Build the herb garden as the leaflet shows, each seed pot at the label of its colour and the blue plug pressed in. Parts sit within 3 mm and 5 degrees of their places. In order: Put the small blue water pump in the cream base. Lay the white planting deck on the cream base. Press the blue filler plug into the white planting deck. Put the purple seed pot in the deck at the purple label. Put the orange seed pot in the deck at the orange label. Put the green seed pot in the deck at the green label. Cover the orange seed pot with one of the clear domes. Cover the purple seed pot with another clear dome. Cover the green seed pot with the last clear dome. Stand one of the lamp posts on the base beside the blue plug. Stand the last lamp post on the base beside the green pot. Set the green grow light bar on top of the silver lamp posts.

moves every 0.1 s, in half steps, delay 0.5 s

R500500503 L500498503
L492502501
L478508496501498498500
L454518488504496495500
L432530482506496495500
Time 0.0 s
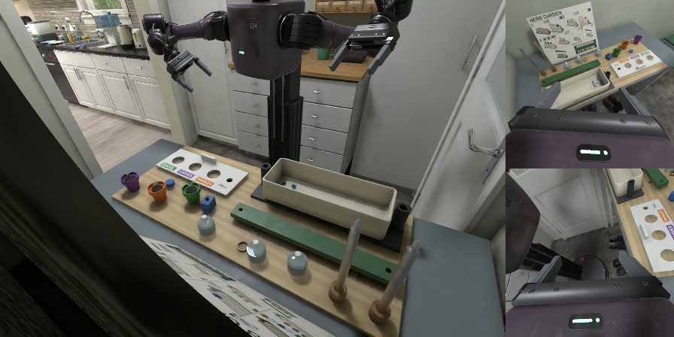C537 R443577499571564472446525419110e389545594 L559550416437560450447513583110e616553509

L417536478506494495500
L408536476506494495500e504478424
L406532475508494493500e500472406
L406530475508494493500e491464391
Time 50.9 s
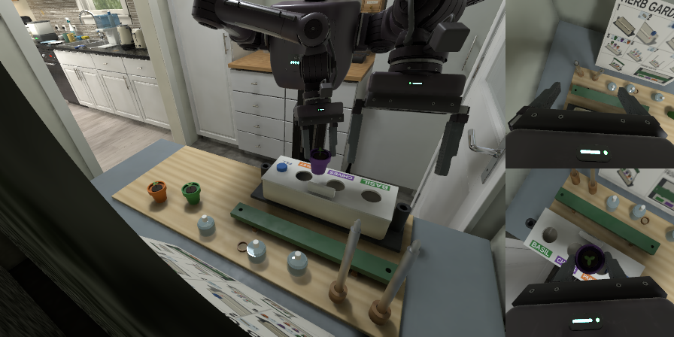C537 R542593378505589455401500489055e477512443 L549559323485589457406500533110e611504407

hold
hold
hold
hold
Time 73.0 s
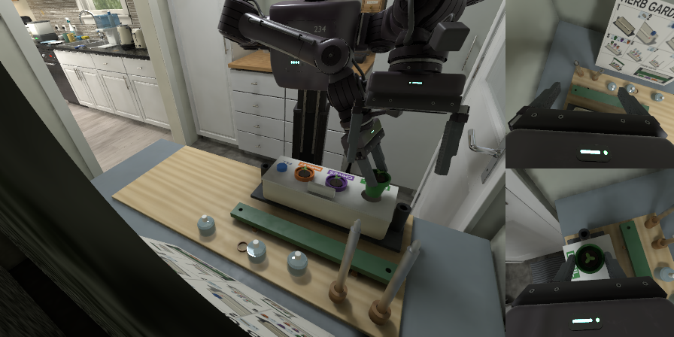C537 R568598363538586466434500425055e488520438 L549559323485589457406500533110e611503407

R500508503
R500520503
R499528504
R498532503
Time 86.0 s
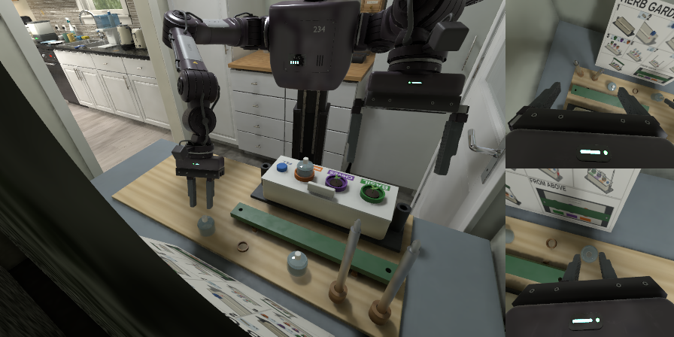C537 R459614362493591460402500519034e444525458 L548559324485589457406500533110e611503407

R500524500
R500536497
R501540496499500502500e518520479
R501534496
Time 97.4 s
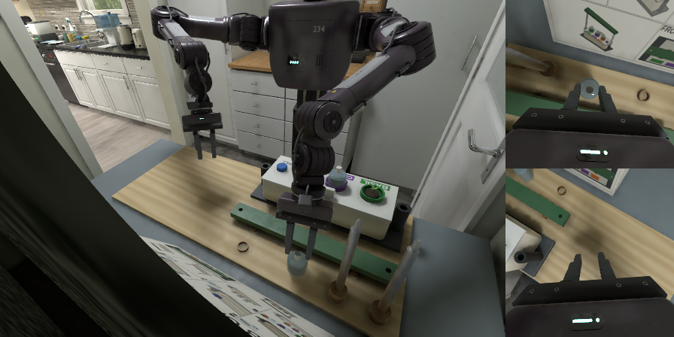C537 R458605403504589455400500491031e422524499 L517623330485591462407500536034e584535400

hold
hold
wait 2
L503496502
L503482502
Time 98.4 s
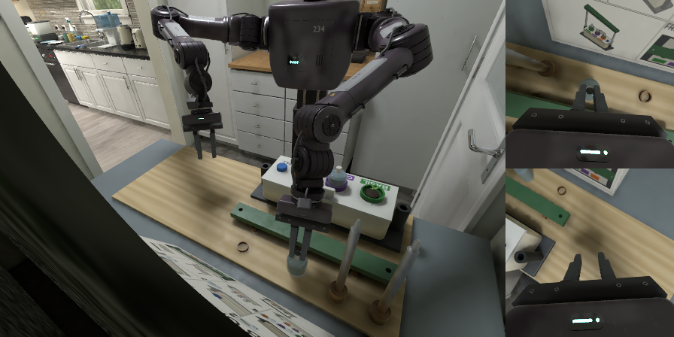C537 R458604403504589455400500491031e422524499 L516624330485592463407500536013e583536400

L562428541
L565428543
L567430544
L570436547
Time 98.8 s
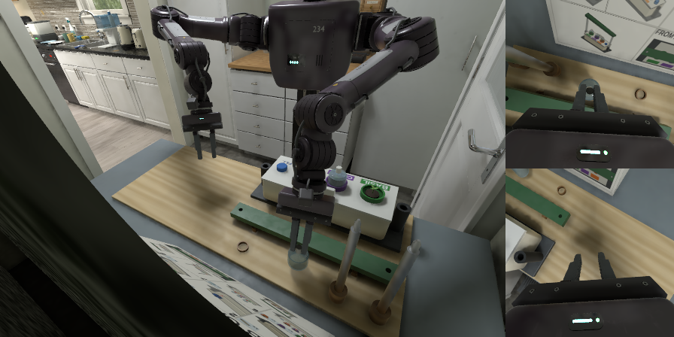C537 R458605403504589455400500491031e422524499 L519615331485591462407500536013e590528399

L576446549
L581458552
L584470555
L587484557
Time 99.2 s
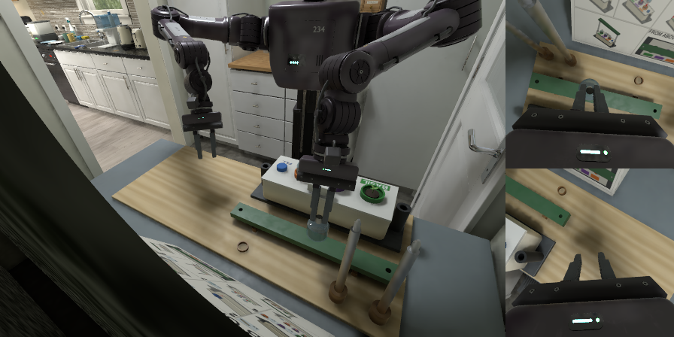C537 R458604403504589455400500491031e422524499 L531600340485591462407500537013e608518401

L585494556e583508539
L575504550e570512537
L561514542e553518529
L535522523e528514516
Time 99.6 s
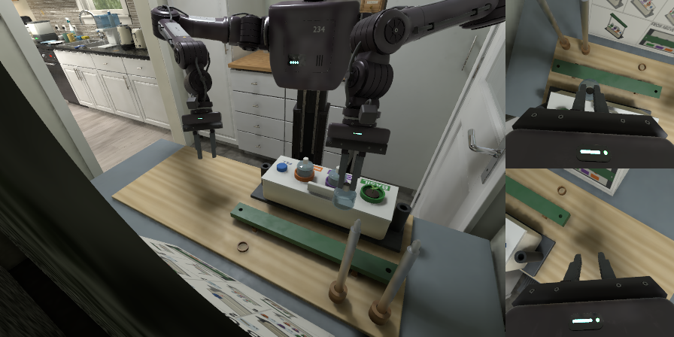C537 R458604403504589455400500491031e422524499 L545590349485591462407500536013e623515405

L511524508e506510502
L502516501
hold
hold
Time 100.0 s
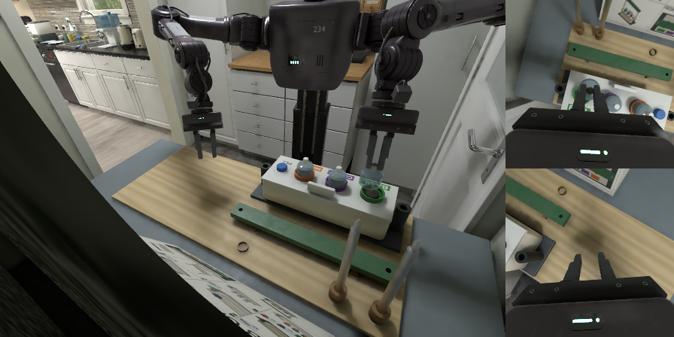C537 R459604403504589455400500491031e422524499 L563588361485591462407500536013e642516414

hold
hold
L500500503
L499504502
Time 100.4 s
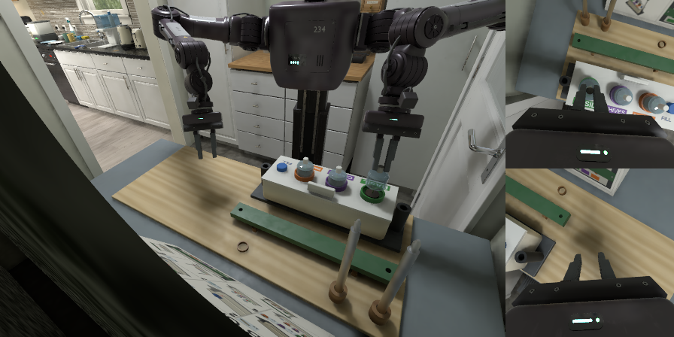C537 R459604403504589455400500491031e422524499 L568592363485591462407500537013e646519416

L498512503
L498516503
L499518502
L502516501
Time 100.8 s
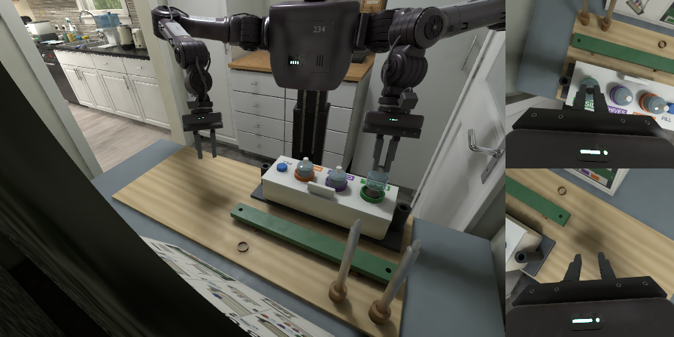C537 R459604403504589455400500491031e422524499 L568592363485591462407500536013e646519416

L500518503
L500516503
L502514501
L502510501
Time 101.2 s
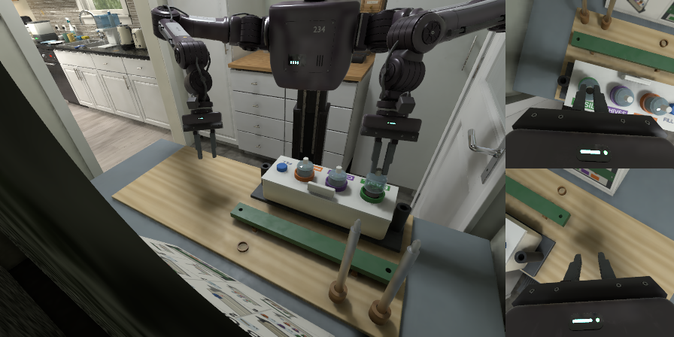C537 R459604403504589455400500491031e422524499 L567595364485592463407500536013e645520415

L500506503
hold
hold
L500502503500500500518
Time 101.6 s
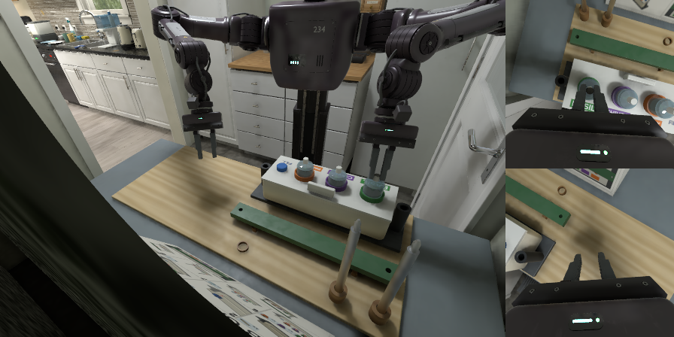C537 R459604403504589455400500491031e422524499 L567599363485591462407500536013e645521415

hold
hold
hold
hold
hold
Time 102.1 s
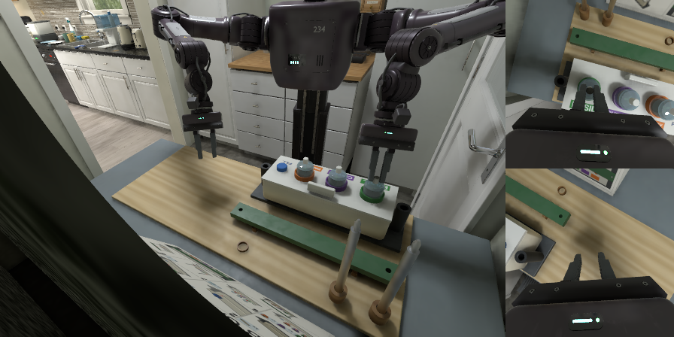C537 R459604403504589455400500491031e422524499 L567600363485591462407500536013e645522414

L502488504
L504476508
L498464499
L484456481497502500500
L469458455493506502500
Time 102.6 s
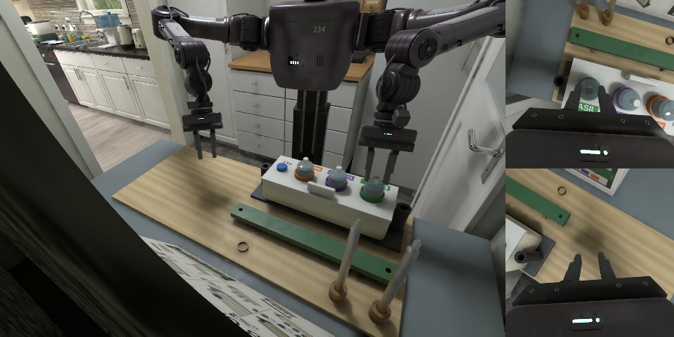C537 R459604403504589455400500491031e422524499 L567601363485591462407500536031e645522414

L457474433492508504500e456484475
L450484420492508504503e447486471
L448486416492508504500e443492470
L449486417489508504504e440496470
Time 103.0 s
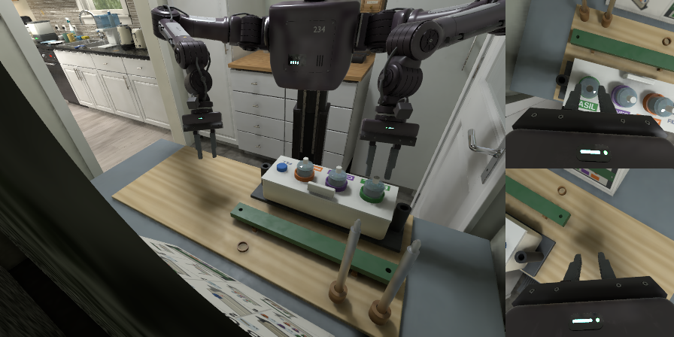C537 R459604403504589455400500491031e422524499 L567595363485591462407500536031e645520414

L449484417489508504500
L449484417489508504500
L448486419491508506500
L453488425491508506500
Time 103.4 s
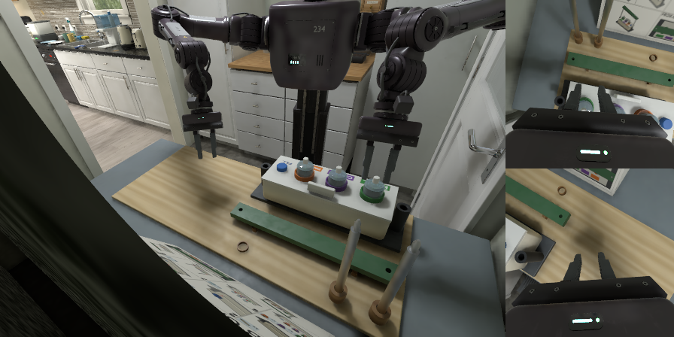C537 R459604403504589455400500491031e422524499 L558590350481589459409500541031e637517411

L459488435491506506500
L470490450492504504503
L479492467495504504500
L490494483496502502500
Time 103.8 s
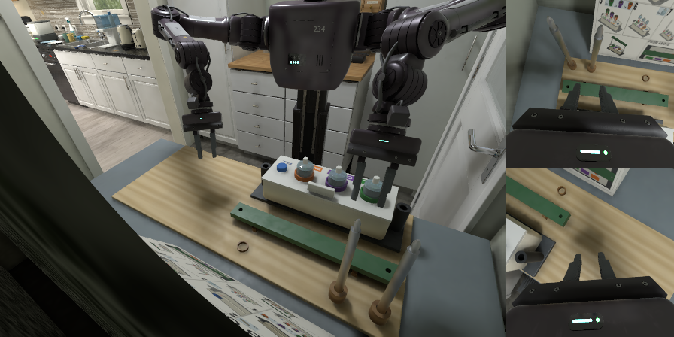C537 R459604403504589455400500491031e422524499 L545587329475585454412500547035e621517403

L499496494
L502498501
hold
hold
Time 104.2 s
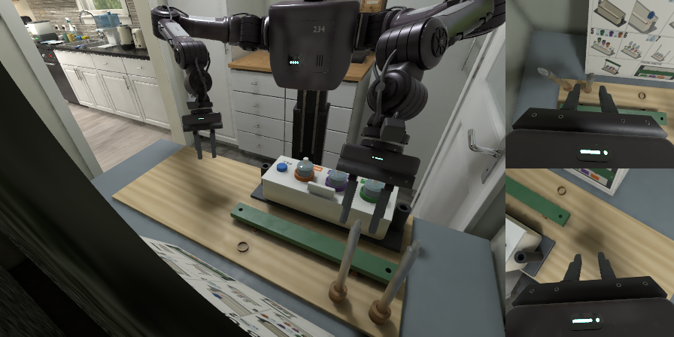C537 R458604403504589455400500491031e422524499 L537585316471582451414500551035e613518401

hold
hold
L502510501
L500522497
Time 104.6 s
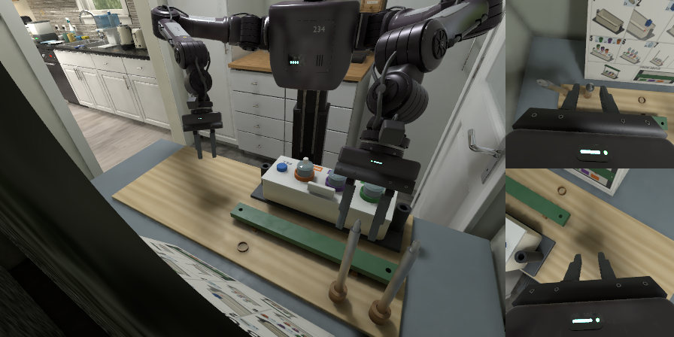C537 R458604403504589455400500491031e422524499 L536584314470581450414500551038e611519401

L498532493
L498536493
L498530496
L498520499
hold
L502500501
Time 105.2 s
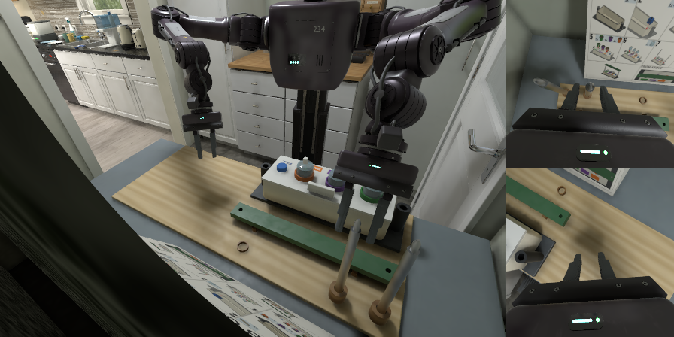C537 R458604403504589455400500491031e422524499 L535587313470581450414500551038e610520400

L502498501
L503500502500500500462
hold
hold
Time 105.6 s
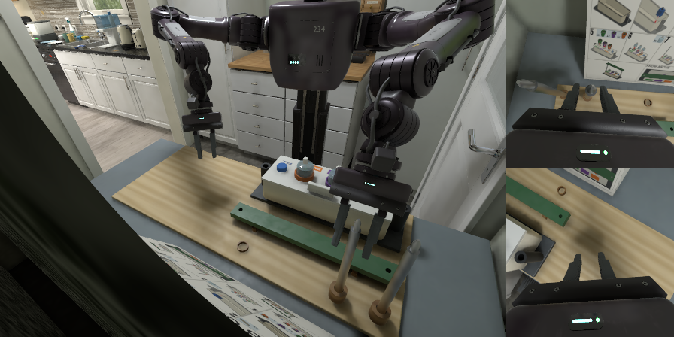C537 R458604403504589455400500491031e422524499 L534594312470581450414500551038e608524399

hold
hold
hold
L500498503
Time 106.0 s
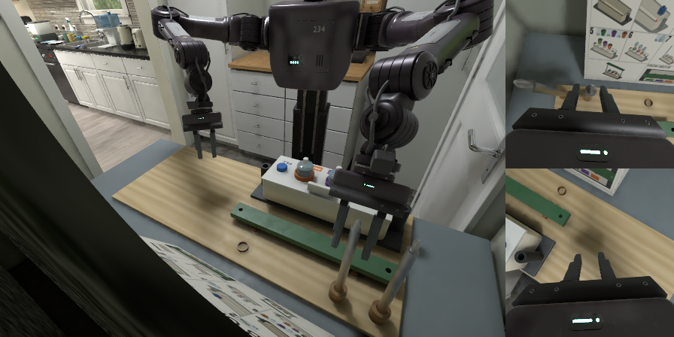C537 R458604403504589455400500491031e422524499 L534594311470581450414500551038e608524399

hold
L500488503
L503474502
L502456504
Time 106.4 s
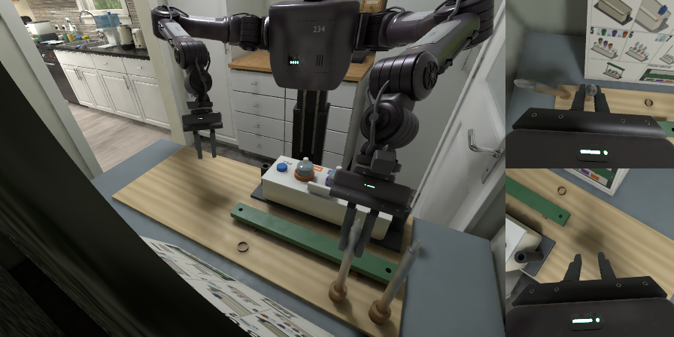C537 R458604403504589455400500491031e422524499 L534594311470581450414500551015e608524399

L502442504
L496438519500502500500e494466508
L485440544500506500500
L477448568500508500500
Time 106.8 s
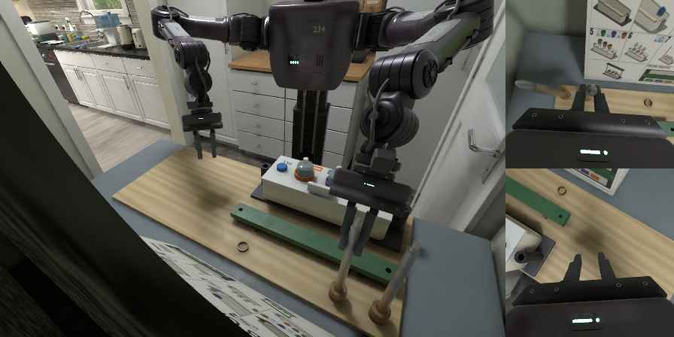C537 R458604403504589455400500491031e422524499 L534593311470581450414500551015e608524399

L470460585500508500500
L467468595500510500500
L465470598500512500500
L466472597502510501500
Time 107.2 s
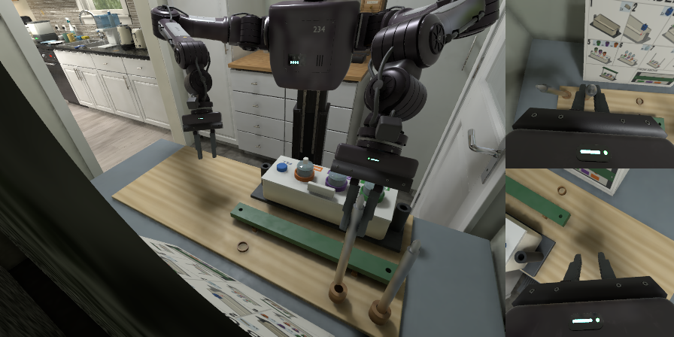C537 R458604403504589455400500491031e422524499 L533579316469581450415500553015e610516402

L465474598502510501500
L465474598500512500500
L465478598501512498500
L463484600501512498500e485480506
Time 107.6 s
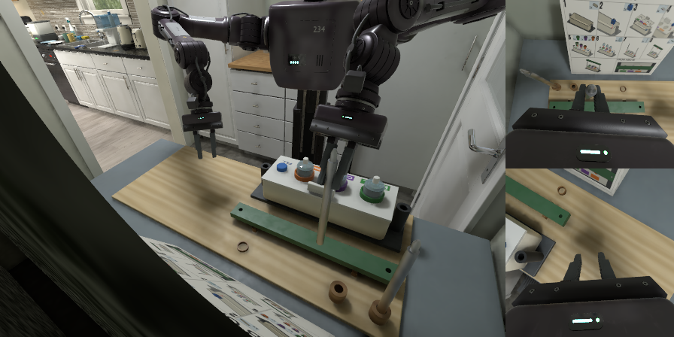C537 R458604403504589455400500491031e422524499 L526572333466581452419500558015e614512404

L465490601500510500500e484480505
L465494601500510500500e478484503
L465496601502512501500e473486503
L465500601502512501500
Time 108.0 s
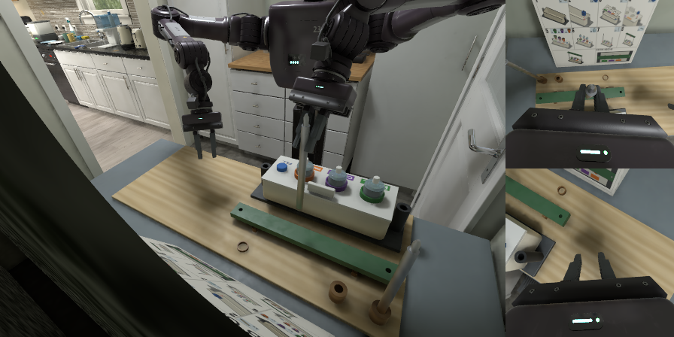C537 R458604403504589455400500491031e422524499 L517566357461581456425500566015e616507406

L463498600500512500500
L466502592500510500500
L473508580500508500500
L483516557500506500500
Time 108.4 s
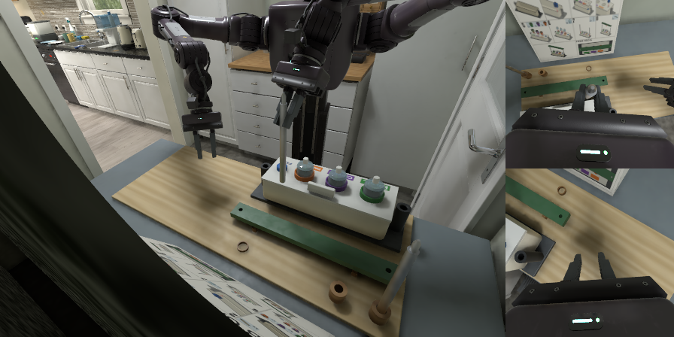C537 R458604403504589455400500491031e422524499 L510565376459581458429500571015e613504407

L493524527
L502520507502502501500
L504510501
hold
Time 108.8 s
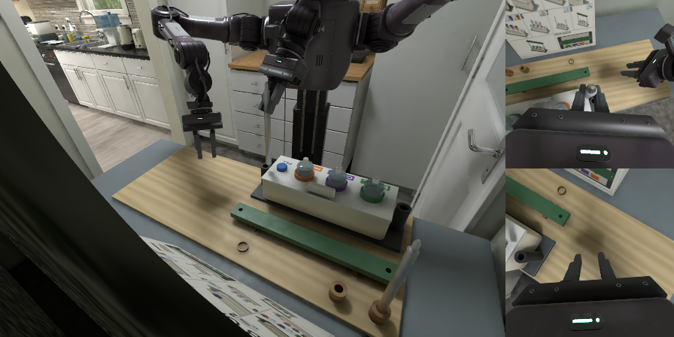C537 R458604403504589455400500491031e422524499 L502566396455581462435500576015e605501408

L503498502
hold
L503502502
L506510502498500499500
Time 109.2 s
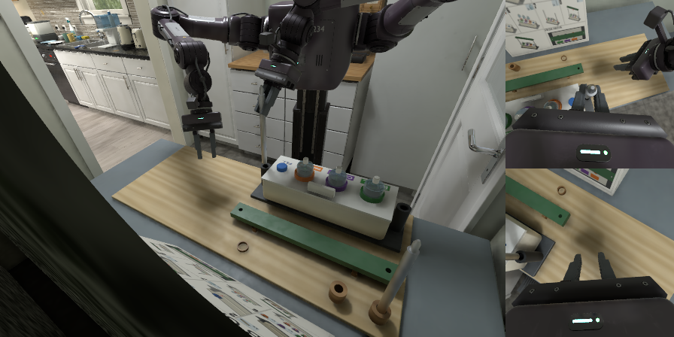C537 R458604403504589455400500491031e422524498 L500570402454581463437499578015e602502407

L506516502
L504518501
L503520502
L503524502
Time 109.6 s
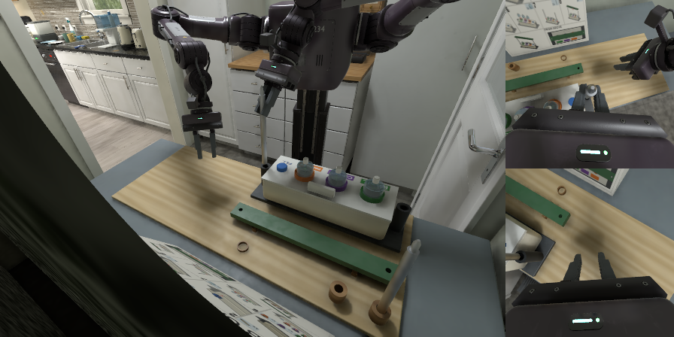C537 R458604403504589455400500491031e422524499 L500570402454581463437500578015e601502407

L503528502e492508497
L503530502
L503528502
L503526502
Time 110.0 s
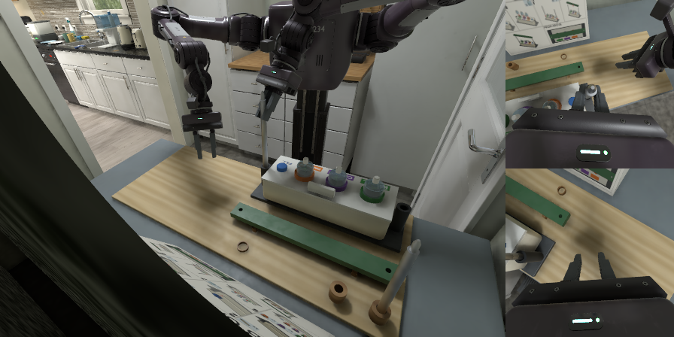C537 R458604403504589455400500491031e422524499 L500574402455581463437500578015e601503406

L503518502
hold
hold
hold
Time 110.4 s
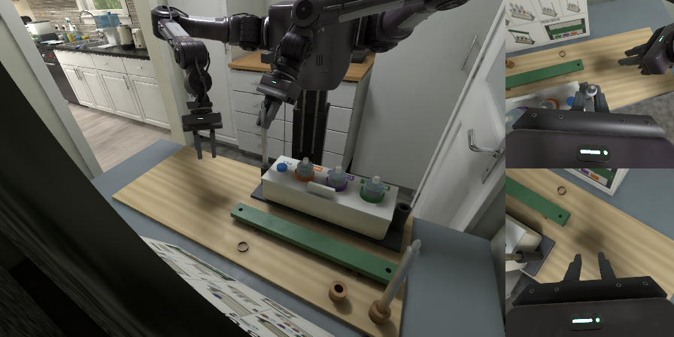C537 R458604403504589455400500491031e422524499 L500581402455581463437501578015e600505405

L503498500500500500518
hold
hold
hold
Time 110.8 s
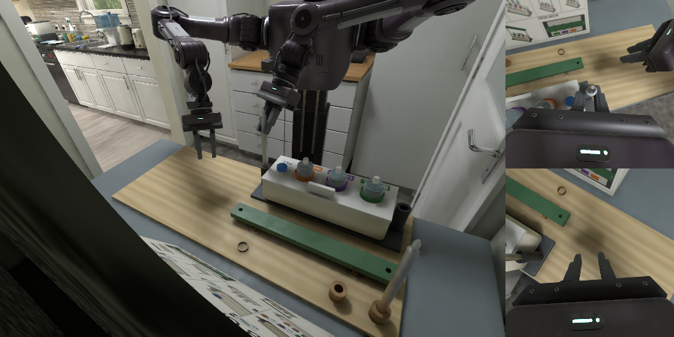C537 R458604403504589455400500491031e422524499 L500584402455581463437500578015e599507404

hold
hold
L508492506
L514480511
L525464516
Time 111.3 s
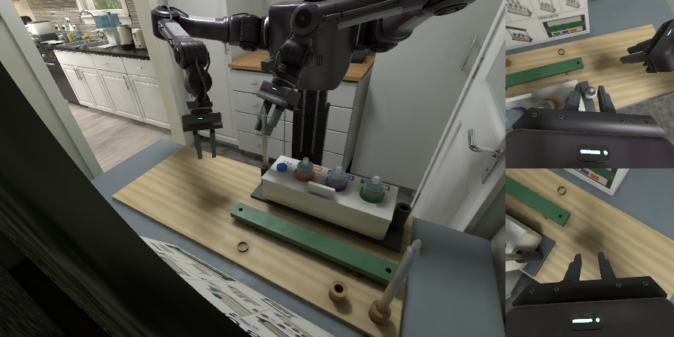C537 R458604403504589455400500491031e422524499 L500584402455581463437500578033e599507404

L540448520500498500500
L560442512500494500500
L578446498500490500500
L587456477500486500500e585492520
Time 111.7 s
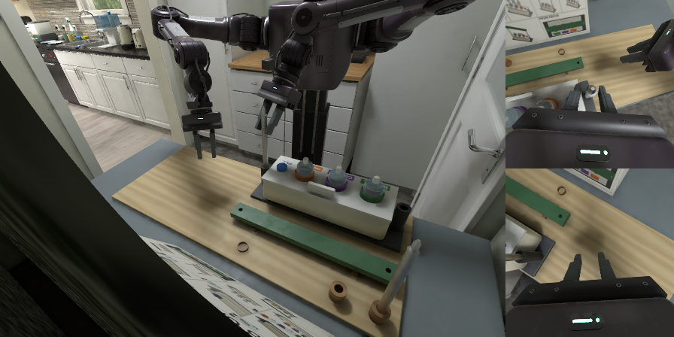C537 R458604403504589455400500491031e422524499 L501582403455581463437501578033e600506405

L586464454500484500500e586502522
L578474436500484500500
L566484422501484498500
L556494412501484498503
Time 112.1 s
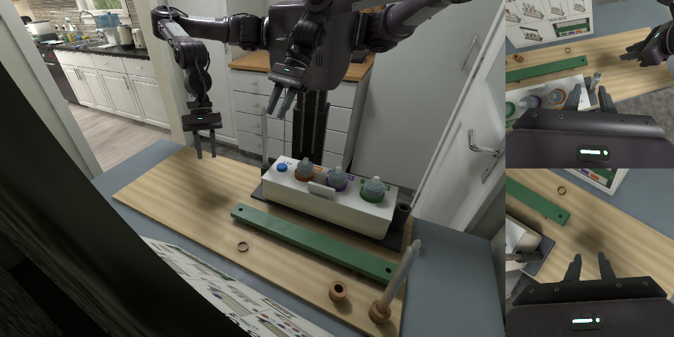C537 R458604403504589455400500491031e422524499 L511572405456581462435500576033e608502407

L548498409500486500500
L545498406500486500500
L546498407500486500500e519514504
L546498407497486500500
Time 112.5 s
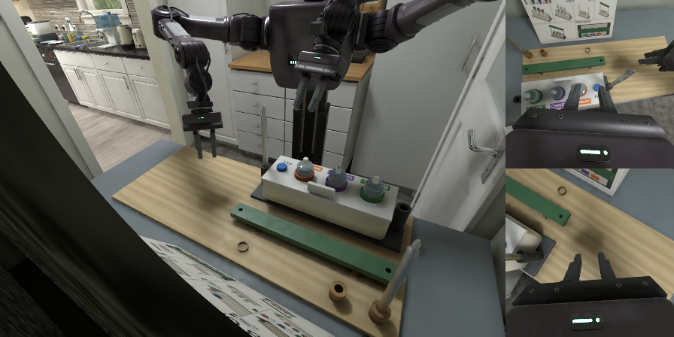C537 R459604403504589455400500491031e422524499 L530565391461581456426500567033e629504412

L545498409497486500500
L544502408500486500500
L540504405500486500500
L533512405500486500500
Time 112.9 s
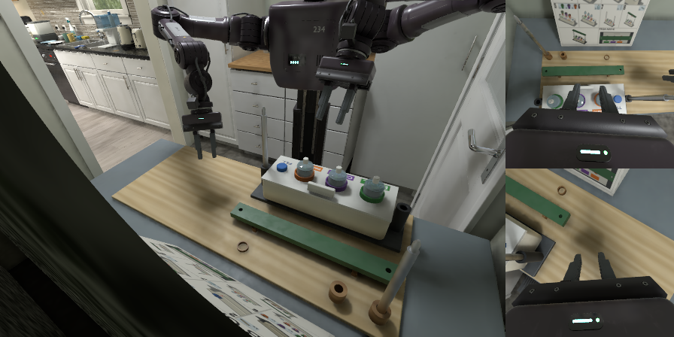C537 R458604403504589455400500491031e422524499 L540565370466582453419500559036e636509413

L525520406497488500500
L518528406497490500500e464506478
L509534407499490502500
L502538410499492502500
